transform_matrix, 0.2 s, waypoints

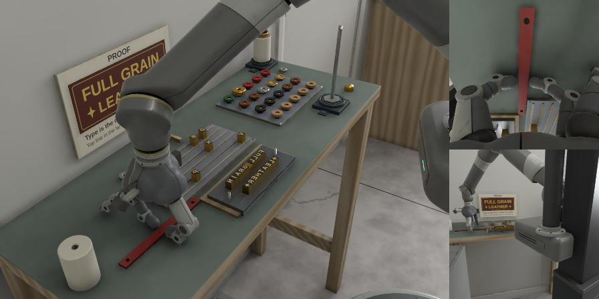R 634 254 4, 2 -1 -100, 94 -35 3, 22, tips 0 -26 157, 30 124 157, 0 19 160, -30 125 157. Base. Camera 333 833 631, 23 -79 -57, -97 -26 -3
matrix: 0.348 0.937 0.024 0.634 0.937 -0.348 -0.011 0.254 -0.002 0.026 -1.000 0.004; gripper: 0.022; thumb: 0.000 -0.026 0.157; index: 0.030 0.124 0.157; middle: 0.000 0.019 0.160; ring: -0.030 0.125 0.157
base: 0.000 0.000 0.000

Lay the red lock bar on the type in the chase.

matrix: 0.348 0.937 0.025 0.634 0.937 -0.348 -0.011 0.254 -0.002 0.027 -1.000 0.003; gripper: 0.014; thumb: 0.000 -0.022 0.157; index: 0.030 0.124 0.158; middle: 0.000 0.014 0.160
